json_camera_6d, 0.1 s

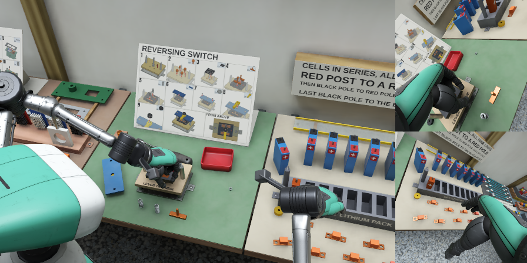R 262 206 1008, 5 72 69, 68 -53 50, 96, tips 15 -12 123, 21 106 124, 4 106 125, -13 107 122, -28 104 102. L -85 144 1259, 5 73 68, -78 46 -43, 8, tips 15 -30 125, 15 -63 125, 7 -44 74, -10 -40 66, -22 -39 59. Base. Camera 1926, -5 -72 -69
{"right": {"position": [0.262, 0.206, 1.008], "rotation": [-0.728, -0.446, 0.521, 0.684, -0.529, 0.503], "gripper": 0.096, "thumb": [0.015, -0.012, 0.123], "index": [0.021, 0.106, 0.124], "middle": [0.004, 0.106, 0.125], "ring": [-0.013, 0.107, 0.122], "little": [-0.028, 0.104, 0.102]}, "left": {"position": [-0.085, 0.144, 1.259], "rotation": [0.624, 0.508, -0.594, -0.779, 0.456, -0.430], "gripper": 0.008, "thumb": [0.015, -0.030, 0.125], "index": [0.015, -0.063, 0.125], "middle": [0.007, -0.044, 0.074], "ring": [-0.010, -0.040, 0.066], "little": [-0.022, -0.039, 0.059]}, "base": [0.000, 0.000, 0.000]}

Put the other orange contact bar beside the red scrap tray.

{"right": {"position": [0.262, 0.206, 1.007], "rotation": [-0.728, -0.447, 0.520, 0.684, -0.529, 0.502], "gripper": 0.096, "thumb": [0.015, -0.012, 0.123], "index": [0.021, 0.106, 0.124], "middle": [0.004, 0.106, 0.125], "ring": [-0.013, 0.107, 0.122], "little": [-0.028, 0.104, 0.102]}, "left": {"position": [-0.091, 0.133, 1.265], "rotation": [0.840, 0.338, -0.425, -0.541, 0.590, -0.599], "gripper": 0.008, "thumb": [0.015, -0.030, 0.125], "index": [0.015, -0.063, 0.125], "middle": [0.007, -0.044, 0.074], "ring": [-0.010, -0.040, 0.066], "little": [-0.021, -0.039, 0.059]}, "base": [0.000, 0.000, 0.000]}
